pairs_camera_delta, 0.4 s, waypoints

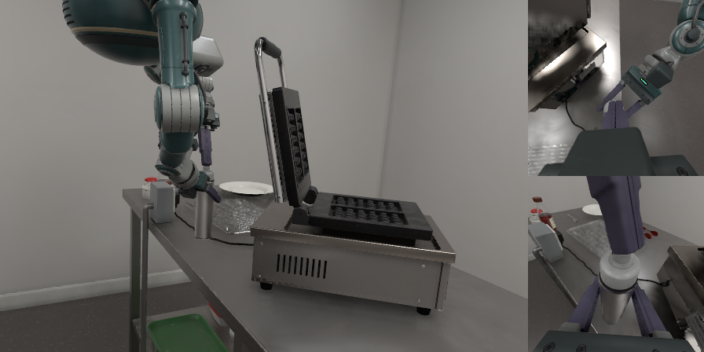R -152 56 1130, 23 39 89, 94 13 -30, 45. L -150 -40 1094, 12 94 -32, -82 -8 -56, 0. Camera 433, 7 -98 -18

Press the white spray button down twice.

R: position x=+0 y=-3 z=+1 rotation rx=+0.3 ry=+0.0 rz=-0.1 grip=-10 | L: position x=-2 y=+14 z=+4 rotation rx=+0.4 ry=-0.1 rz=+0.2 grip=+5
